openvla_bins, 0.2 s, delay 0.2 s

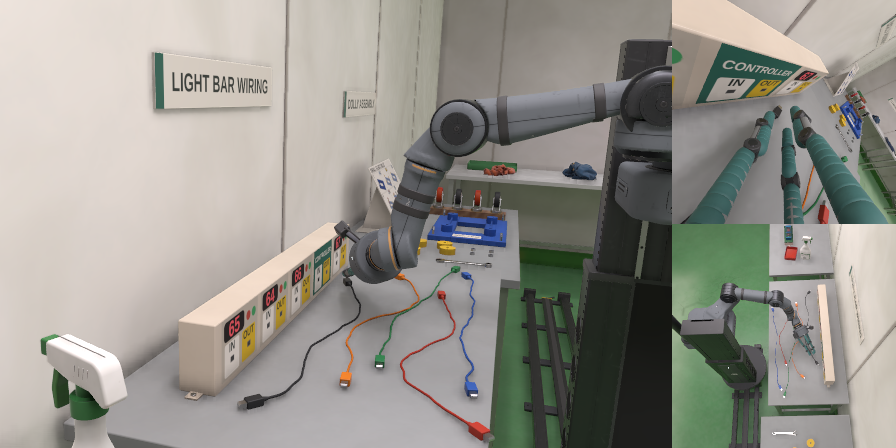R 43 97 1365, -23 19 96, -6 -98 18, 30. Base. Camera 442, 4 -98 -21

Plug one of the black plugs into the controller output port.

128 128 128 128 128 128 60 128 128 128
